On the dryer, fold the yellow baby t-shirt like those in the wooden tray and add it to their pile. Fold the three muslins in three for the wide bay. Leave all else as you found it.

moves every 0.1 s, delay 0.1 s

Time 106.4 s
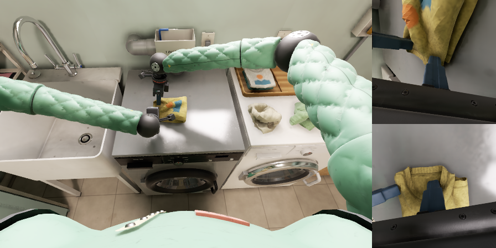C557 R468676396487597478499522597000e586580362 L468675376500571571499571429000e355583331 E500556

hold
L501499499
hold
hold
R502498499
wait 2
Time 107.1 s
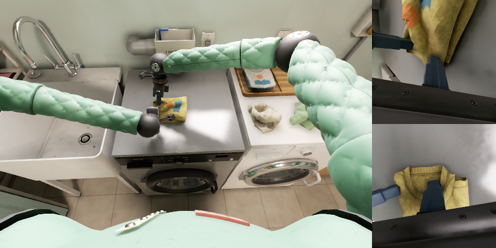C557 R468676396487597478499522598000e586580362 L468675376500571571499571429000e355583332 E500556

hold
L501500499
hold
R500498500 L501501499
R500499502 L501501499
R501499504
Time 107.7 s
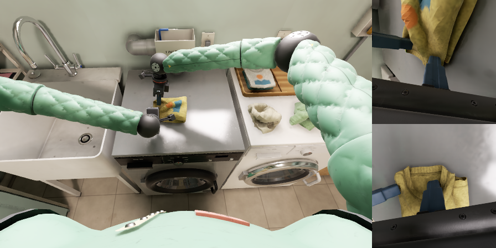C557 R468676396487597478499522598000e586580362 L468676376500571571499571429000e355583331 E500556

R501499506
R500499507
R500499508
R501499507
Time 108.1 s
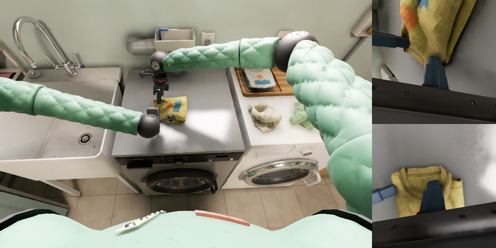C557 R468676399487597478499522597000e584580362 L468676376500571571499571429000e355583331 E500556

R501499507
R501499505
R500498503
R501498501
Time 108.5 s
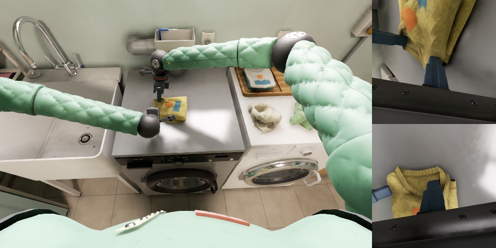C557 R468677402487597478499522597000e584580363 L468676376500571571499571429000e355583331 E500556

hold
hold
hold
R501493499 L501494498
R501487498 L501488496
